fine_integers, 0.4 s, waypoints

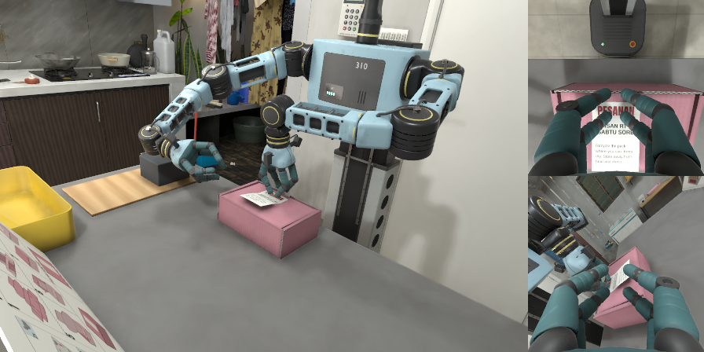R 507 -126 972, -23 97 -11, 74 10 -67, 18, tips 18 -17 131, 19 17 131, -19 17 131, -19 -17 131. L 380 -13 916, -16 0 -99, 1 100 0, 11, tips 18 14 131, 19 -14 131, -19 -13 131, -19 14 131. Base. Camera 1070 519 1334, -70 -59 -40, -67 74 8
50738,-12599,97210,-14642,-8700,-4515,1847,1844,-1733,13120,1857,1734,13110,-1857,1749,13131,-1857,-1671,13087,38022,-1304,91602,-126,-29856,23,1149,1830,1373,13105,1857,-1396,13114,-1857,-1330,13099,-1857,1359,13095,0,0,0

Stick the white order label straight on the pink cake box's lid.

50848,-12603,97150,-14645,-8693,-4507,1860,1844,-1884,13128,1857,1866,13127,-1857,1735,13131,-1857,-1757,13093,37978,-1258,92690,-129,-29703,221,1164,1831,1390,13111,1857,-1367,13073,-1857,-1881,13300,-1857,1829,13304,-10,3,1
